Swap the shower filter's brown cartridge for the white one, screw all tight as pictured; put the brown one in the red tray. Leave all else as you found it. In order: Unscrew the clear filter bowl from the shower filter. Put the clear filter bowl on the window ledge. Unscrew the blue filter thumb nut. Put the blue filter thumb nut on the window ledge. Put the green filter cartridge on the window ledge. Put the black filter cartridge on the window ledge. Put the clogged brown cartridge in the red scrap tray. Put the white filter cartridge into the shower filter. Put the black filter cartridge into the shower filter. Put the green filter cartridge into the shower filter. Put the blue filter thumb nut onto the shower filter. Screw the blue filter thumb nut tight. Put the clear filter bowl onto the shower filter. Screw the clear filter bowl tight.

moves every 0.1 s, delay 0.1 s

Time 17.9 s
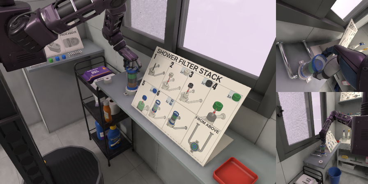C537 R492616454499600499595500468051t513507605i519572605m505571605r492534552l483534547e479525417

R498499501501449500500e511532431
R498499501501449500500r500500498l500500498e505539426
R498499501501449499500e497541430
R498499501501449499500r500501498l500501498e490538439
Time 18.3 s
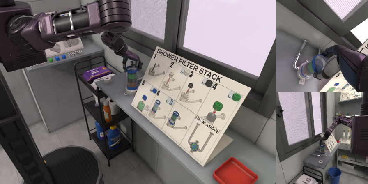C537 R492616454499600500591501541051t512508605i519572605m505571605r492534550l482533545e483536391

R498499500500449499500e488528454
R499499500500453500500e490514471
R499500500500459500500
R498499500501464500500r500501499l500501499
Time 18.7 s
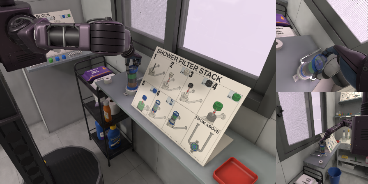C537 R492616454499600499544501590051t512508605i520572606m505571605r492535548l482534543e479547372

R499499501501465499500e500501500
R499499501500466499500e502513501
R499499500500466500500e503519502
R498499500500461500500
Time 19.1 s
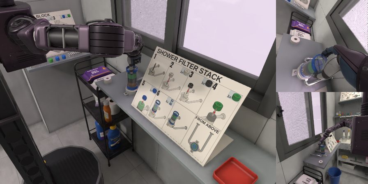C537 R492616454500600499496501600051t513507605i520571606m505571605r492535547l482535542e479548371

R498499501500454500500
R498499501501454500500
R498499501501460500500
R498499500500472500500
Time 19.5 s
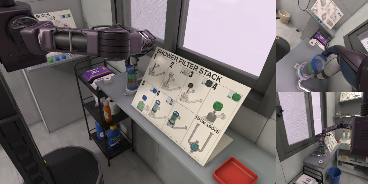C537 R492616454500600500439500579051t513507605i520571606m505571605r492535547l482535542e482554378

R498499500500487500500
hold
R498499500
Rt499518498i499491499m500491499r500501500
